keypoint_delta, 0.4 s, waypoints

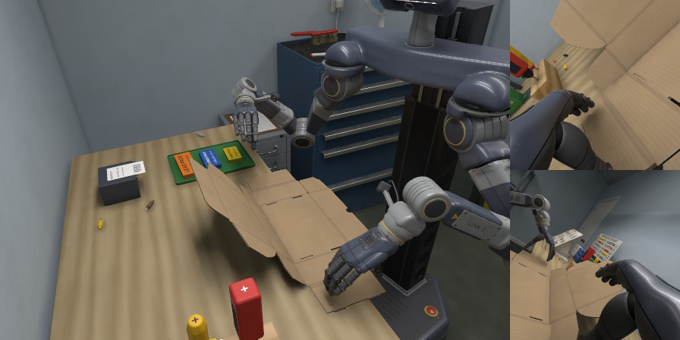R -34 522 962, 4 76 -65, 4 -65 -75, 96, tips 15 -12 123, 21 106 124, 4 106 125, -13 107 122, -28 105 102. L 181 642 544, -3 100 -1, 98 3 19, 96, tips 15 12 123, 21 -106 124, 4 -106 126, -13 -107 122, -28 -104 102. Base. Camera 1480, -3 54 84, 100 6 0

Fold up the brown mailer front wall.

R498501501502499499501499499t500500500i500500500m500500500r500499500l500500500 L499500501500500499500500499t500500500i500500500m500500500r500500500 B466523467
